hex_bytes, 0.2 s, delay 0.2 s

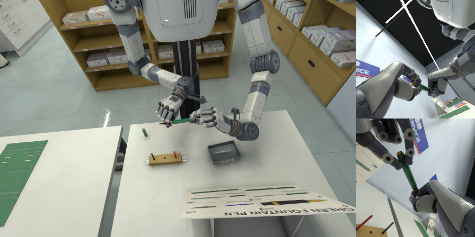R -123 562 432, -51 58 -64, -13 -78 -61, 0, tips 35 65 104, 20 42 64, 6 40 64, -10 38 59, -22 37 55. L -1 520 427, -99 12 3, 12 99 0, 6, tips 15 -35 124, 24 -54 125, 6 -56 125, -10 -43 56, -22 -42 51. Base. Camera 755, -9 76 64, 99 11 0

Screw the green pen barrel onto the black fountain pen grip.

800800800800800800FFF80080080080D7F88018008008008008008008008008007FD7F880F808816581FFF800800800800800800800800800800800800800800800800800800
